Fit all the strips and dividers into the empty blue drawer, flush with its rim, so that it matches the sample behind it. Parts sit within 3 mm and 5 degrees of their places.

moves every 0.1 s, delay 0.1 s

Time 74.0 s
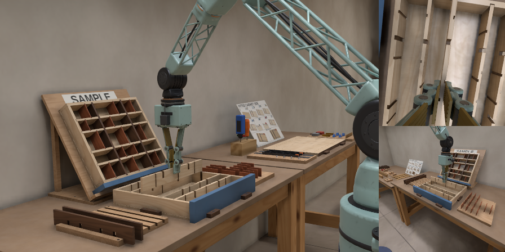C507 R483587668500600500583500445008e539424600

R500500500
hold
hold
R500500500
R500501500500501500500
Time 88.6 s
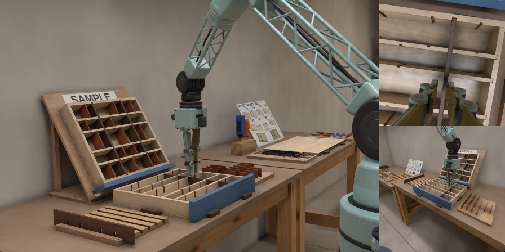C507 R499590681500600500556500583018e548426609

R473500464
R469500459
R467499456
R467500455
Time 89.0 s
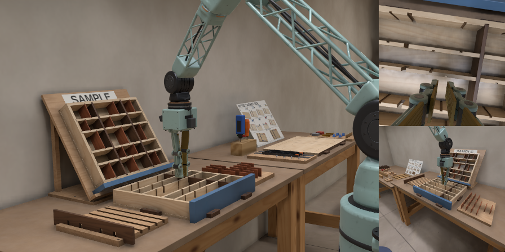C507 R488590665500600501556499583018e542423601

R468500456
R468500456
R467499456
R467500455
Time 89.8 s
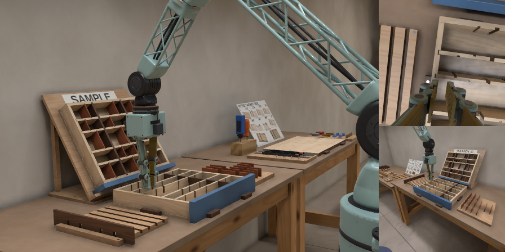C507 R460590626501600501556498583018e524419578

R467500456
R467500455
R467501456
R467500456
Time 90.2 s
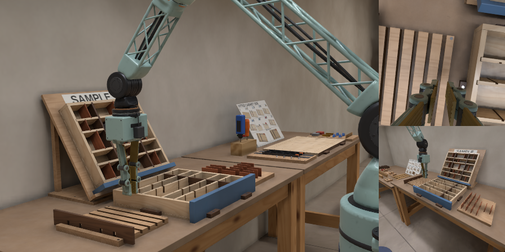C507 R447590606501600501556498583018e516419566

R467500456
R468500455
R468501456
R469502458
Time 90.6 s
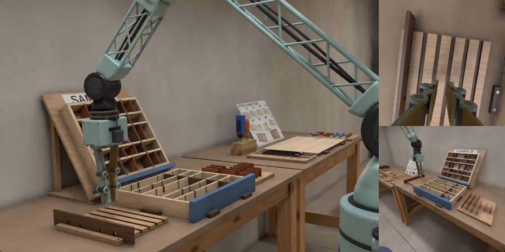C507 R433590587501600501556498583018e508421555

R473505464
R479507471
R485506481
R492504490
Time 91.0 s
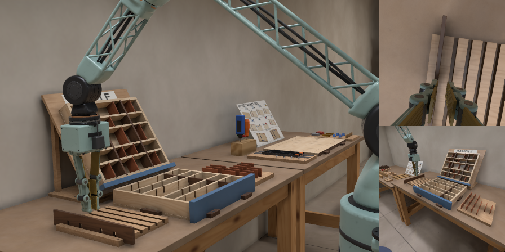C507 R423592572501600501556498583018e501424545

R497501497
hold
hold
hold
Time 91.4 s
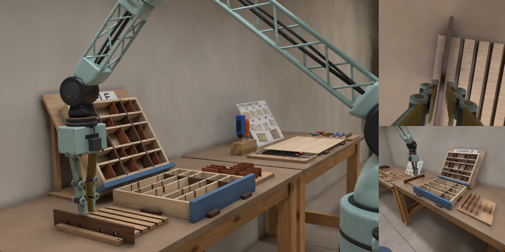C507 R421593570501600500556499583018e500425544

R500507500
R500513500
R500519500
R501519500
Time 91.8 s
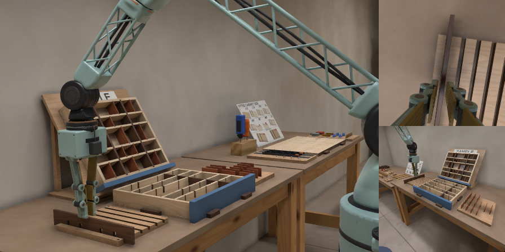C507 R421597570501600500556500583018e499426545

R500514500
R500507500
hold
hold
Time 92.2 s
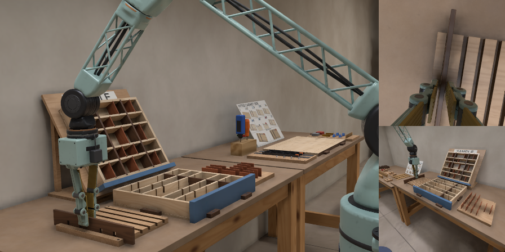C507 R421601570500600500556500583018e496430545

hold
R500500500500500500482
hold
hold
hold
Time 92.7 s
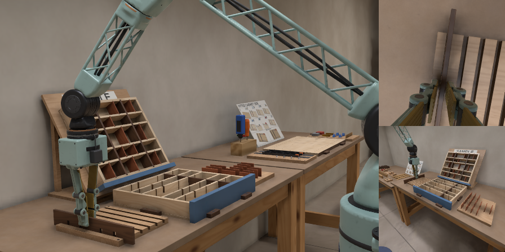C507 R421602570500600500556500583014e496430545

hold
hold
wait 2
R500497500
R500491500
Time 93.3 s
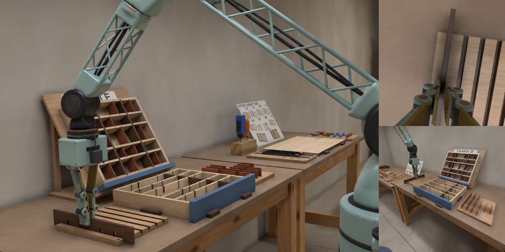C507 R421602570500600500556500583008e496430545

R500479500
R500468500
R501462501
R502464503
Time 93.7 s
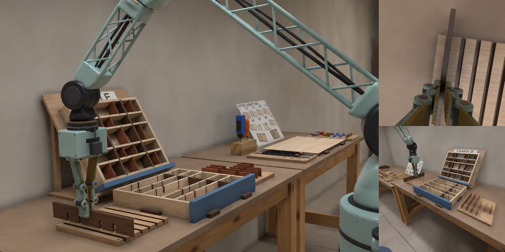C507 R421593570500600500556500583008e500425544

R507475509
R513487518
R521496530
R528499538
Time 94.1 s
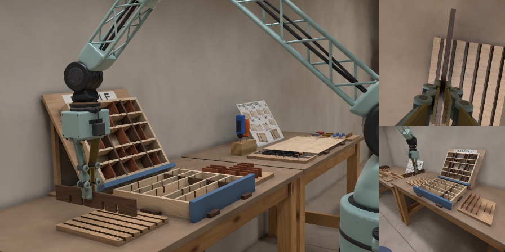C507 R424582574500600500556500583008e507418545

R533500543
R534500545
R535499545
R534499545
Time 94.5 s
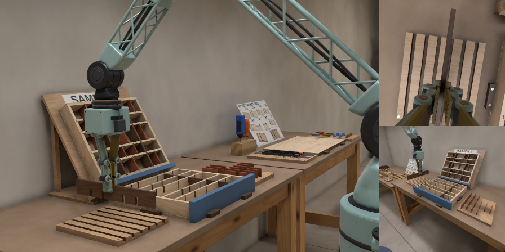C507 R437582592499600499556501583008e514416556

R534500545
R534501545
R534500545
R533499545
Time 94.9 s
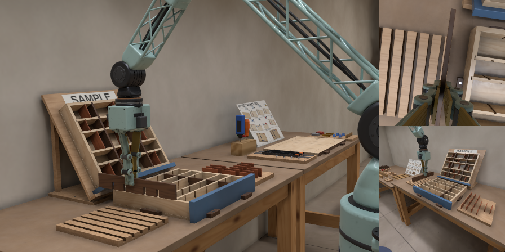C507 R452582612499600499556501583008e522414567

R533499545
R534500545
R532500543
R530500539
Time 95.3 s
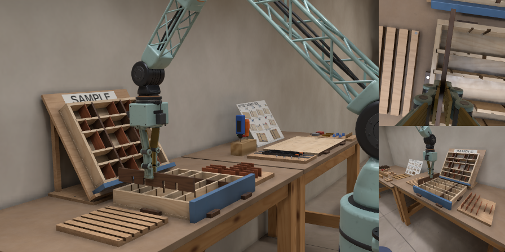C507 R466582632500600499556501583008e530415579

R524503532
R518507525
R511511515
R506512508
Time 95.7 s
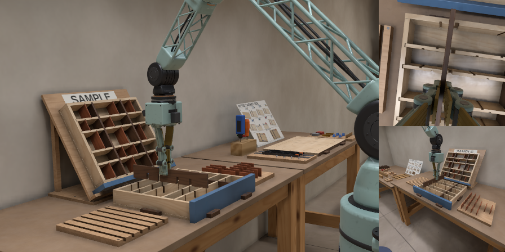C507 R476583646500600499556501583008e536416587

R502509503
hold
R500501499
hold
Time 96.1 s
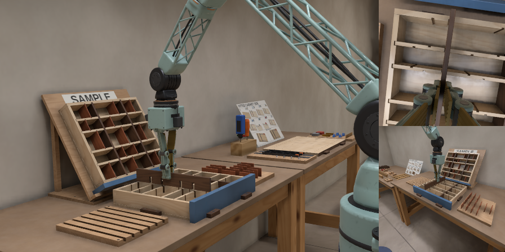C507 R478587648500600500556500583008e535418589

hold
hold
R500501500
R500503500
R500504500
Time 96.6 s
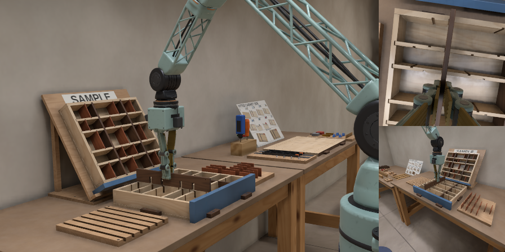C507 R478587648500600500556500583008e535418589

R500505500
R500505500
R500504500
R500502500
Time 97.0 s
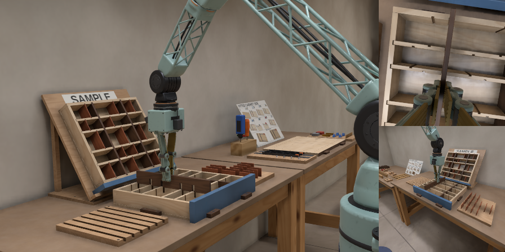C507 R478590648500600500556500583008e535419590

hold
hold
hold
R500504500
R500509500
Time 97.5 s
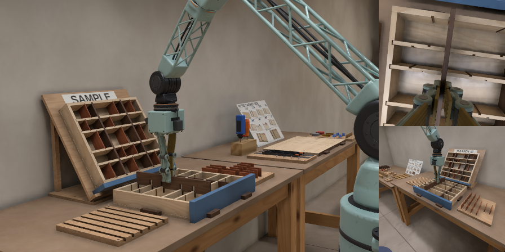C507 R478590648500600500556500583008e534420590

R500517500
R500520500
R500520500
R500516500
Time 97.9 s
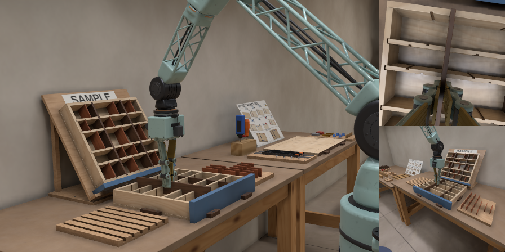C507 R478596648501600500556500583008e532423593

R500509500
R500505500
hold
hold
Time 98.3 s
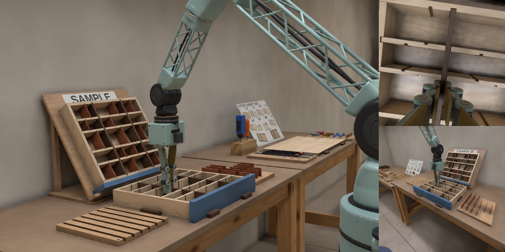C507 R478601648500600500556500583008e531426594

R500503500500500500510
hold
hold
hold
hold
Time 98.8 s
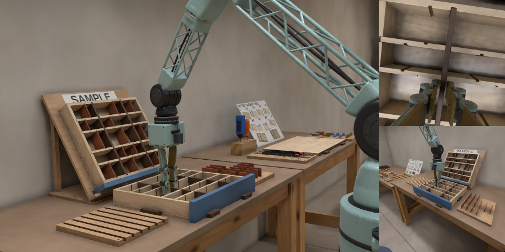C507 R478602648500600500556500583018e530426594

R500499500
R500497500
R500493500
R500485500
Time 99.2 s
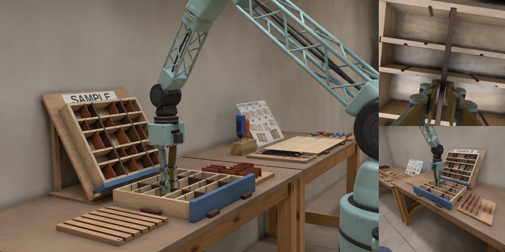C507 R478601648500600500556500583018e530426594

R500476501
R502474503
R507481507
R514491515499500500497
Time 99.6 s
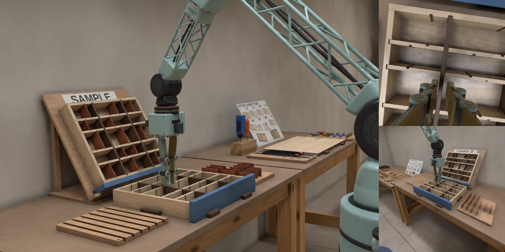C507 R479592649500600500556500583018e534421591

R523497524
R531500532500500500500
R535501537
R537499540
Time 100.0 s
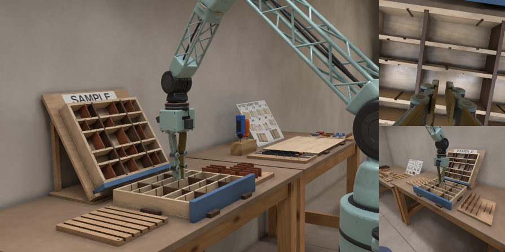C507 R489590660500600499555501583015e540420596

R538500541
R538501540
R538500539
R538500539
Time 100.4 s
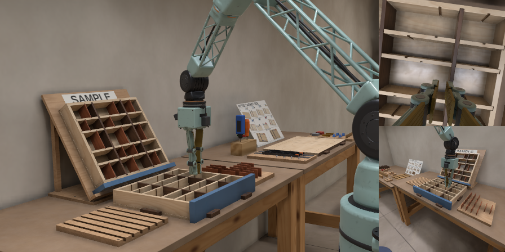C507 R505590678499600499555501583015e550423607

R538500540
R537501540
R537501540
R537502538
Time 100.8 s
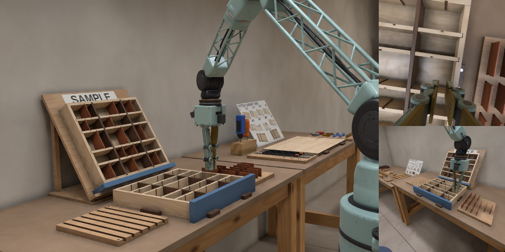C507 R521590696499600499555502583015e560427616

R535503537
R531504533
R524506526
R516506517
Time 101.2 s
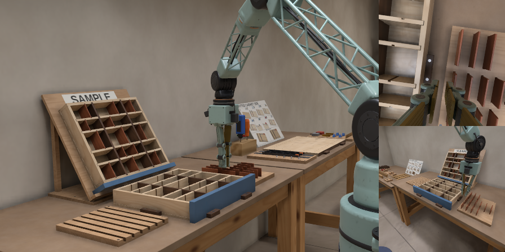C507 R535591711499600498556502583015e569432625

R508504509
R503502504
hold
hold
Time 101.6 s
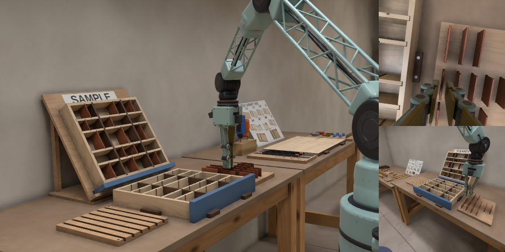C507 R538593715500600499556501583015e571435629

hold
hold
R500506500
R500513500
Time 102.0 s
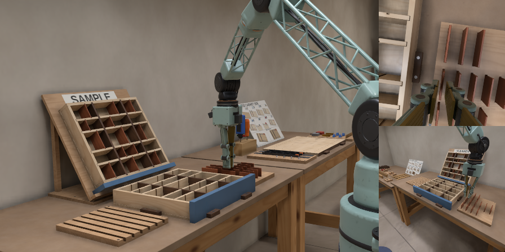C507 R538593715500600500556500583015e571435628

R500519500
R500518500
R500513500
R500508500
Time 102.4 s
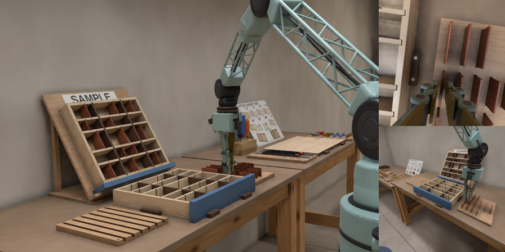C507 R538600715500600500556500583015e570439631

hold
hold
hold
R500500500500500500485
hold
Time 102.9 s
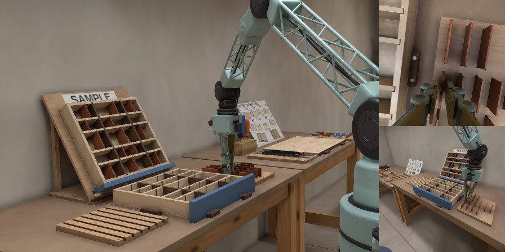C507 R538601715500600500556500583015e570439631

hold
hold
hold
hold
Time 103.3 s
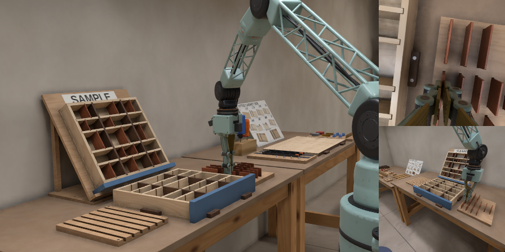C507 R538601715500600500556500583004e570440631

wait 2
R500497500
R500492500
R500481499
R500472499
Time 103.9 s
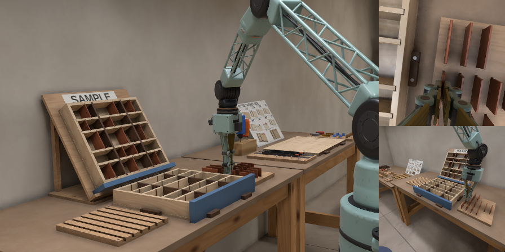C507 R538600715500600500556500583003e570439631

R499467499
R497469499
R490479494
R481488488
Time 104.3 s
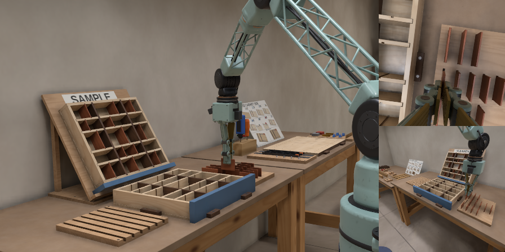C507 R538587714500600501556500583003e571432626

R469496481
R459499475
R453500471
R451500470
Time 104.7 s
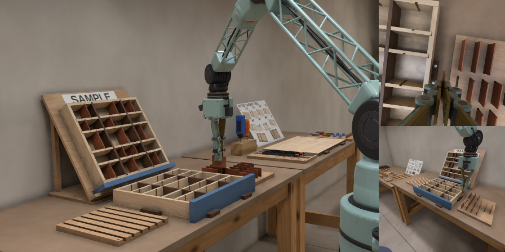C507 R526584706500600500556500583003e565429620

R452500469
R452500469
R452500469
R452500470
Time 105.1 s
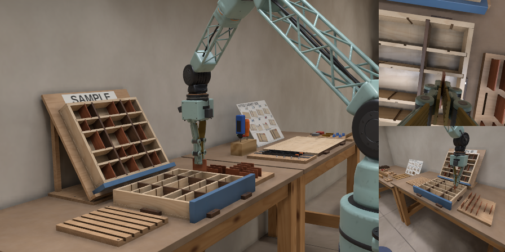C507 R505584693501600501556499583003e552427612

R451500470
R451500469
R452500469
R452500470
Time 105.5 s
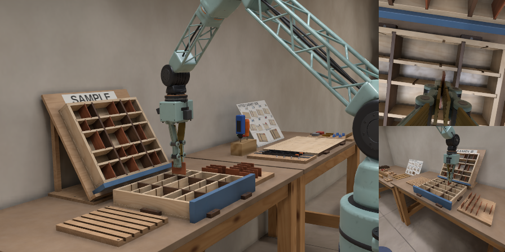C507 R484584679501600500556499583003e540428605

R452500470
R452500471
R456500472
R461501475
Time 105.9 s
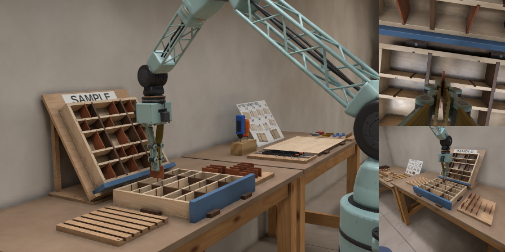C507 R464584666501600500556499583003e529430597

R469502481
R478503487
R488504493
R495504497
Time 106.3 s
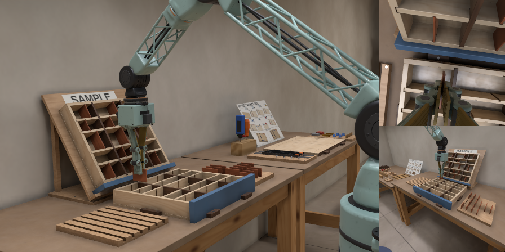C507 R450585657501600500556499583003e521432592

R499505499
R500506500
R500506500
R500506500
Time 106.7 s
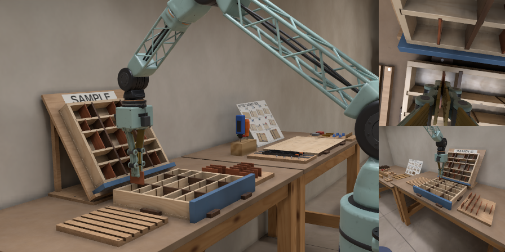C507 R449587656500600500556500583003e520433592

R500505500
R500505500
hold
R500502500
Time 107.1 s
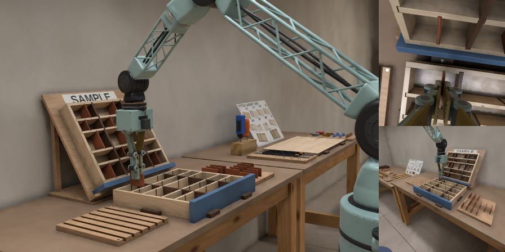C507 R449589656500600500556500583003e519435593

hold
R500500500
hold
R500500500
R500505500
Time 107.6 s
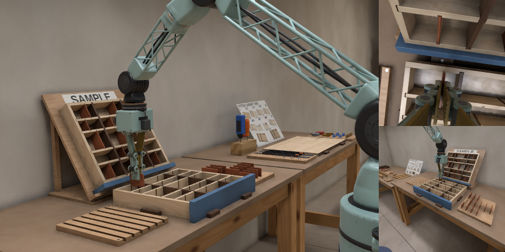C507 R449590656500600500556500583003e519435593

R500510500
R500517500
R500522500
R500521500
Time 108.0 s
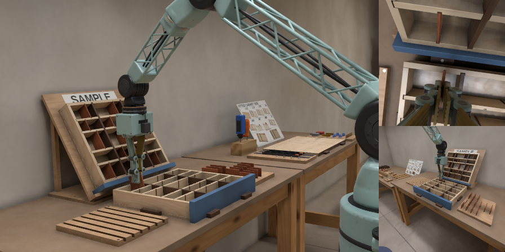C507 R449594656501600500556500583003e518437594

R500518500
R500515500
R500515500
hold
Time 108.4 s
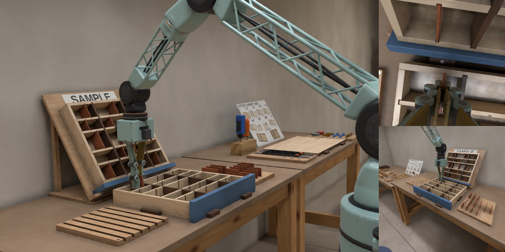C507 R448598656499600501556500583004e517439595

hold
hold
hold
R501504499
